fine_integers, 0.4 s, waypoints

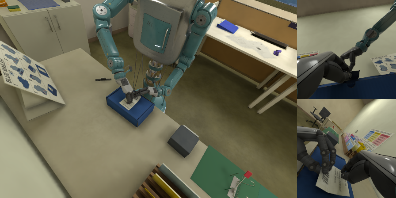R 515 128 101, 14 27 -95, 42 85 31, 0, tips 15 41 123, 22 50 125, 5 49 124. L 445 123 95, 74 -60 -29, -49 -19 -85, 0, tips 16 -43 124, 22 -53 125, 4 -58 125. Base. Camera 901 421 728, -58 -27 -77, -57 81 15
51527,12768,10131,6889,29515,4620,0,1467,4067,12336,2192,5042,12511,464,4888,12446,44475,12251,9495,-14796,18226,-16978,0,1558,-4322,12367,2154,-5301,12521,363,-5787,12516,0,0,0

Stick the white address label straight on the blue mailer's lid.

51857,12690,8487,6890,29511,4630,48,1486,4292,12261,2104,4798,12435,468,4867,12437,44462,12223,9508,-14803,18251,-16972,0,1755,-5020,12141,2058,-4500,12208,368,-5632,12455,3,20,-1
